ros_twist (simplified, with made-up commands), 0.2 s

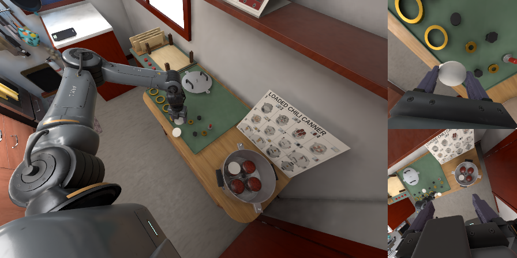R 450 -13 747, 16 11 -98, -31 -94 -16, 94. L 419 405 116, 0 0 -100, 54 -84 0, 63. Base. Head 47 63. Camera 203 46 791, 31 33 -89, 73 -68 0

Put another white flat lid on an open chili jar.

right_twist: {linear: {x: 0.000, y: 0.000, z: 0.000}, angular: {x: 0.00, y: 0.00, z: 0.00}}
right_gripper: {position: 0.094}
left_twist: {linear: {x: 0.052, y: -0.251, z: 0.063}, angular: {x: -0.02, y: 0.02, z: -0.23}}
left_gripper: {position: 0.054}
cmd_vel: {linear: {x: 0.000, y: 0.000}, angular: {z: 0.00}}
head: {pan: 0.00, tilt: 0.00}
